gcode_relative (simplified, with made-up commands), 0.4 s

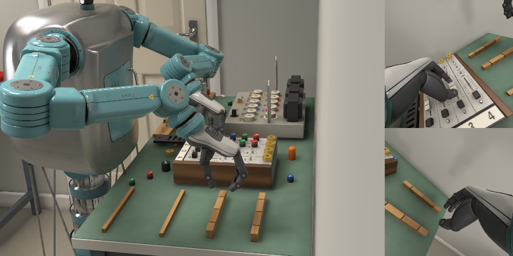R 486 -331 133, -1 0 -100, 100 0 -1, 30, tips 15 24 124, 24 69 126, 6 69 125. L 398 -23 105, 0 -26 -96, -100 -1 0, 9, tips 15 -29 124, 15 -63 126, 7 -44 63. Base. Camera 675 -1302 643, -23 90 -36, 97 23 -6

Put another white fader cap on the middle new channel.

T2 G91 G1 X0.0 Y0.4 Z-4.0 A0.1 B0.1 C0.2 S0.0
